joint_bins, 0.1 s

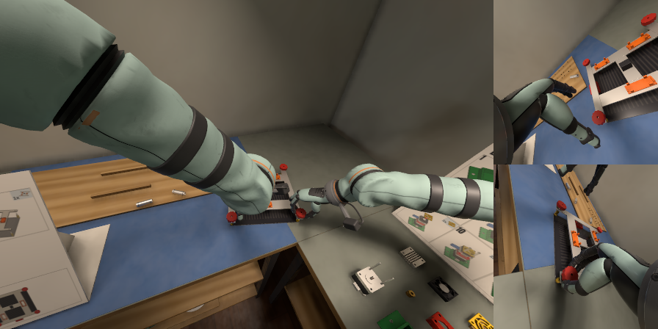R joints 50 98 -50 132 92 -43 23, 422 -257 53, 0 0 -100, 72 69 0, 25, tips 14 20 104, 20 58 105, 5 58 105. L joints 152 17 -122 108 113 -63 145, 447 -51 119, 0 0 -100, -96 -28 0, 81, tips 12 10 103, 20 -89 104, 6 -89 105. Torso joints 181. Base. Head -12 30. Camera 190 -21 483, 73 -18 -66, -20 -98 4

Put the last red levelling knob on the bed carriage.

128 128 128 128 128 128 128 31 127 127 128 128 128 128 128 128 128 128 128 128 128 127 128 128 254 128 125 128 128 129 128 128 129 128 128 128 128 128 128 128
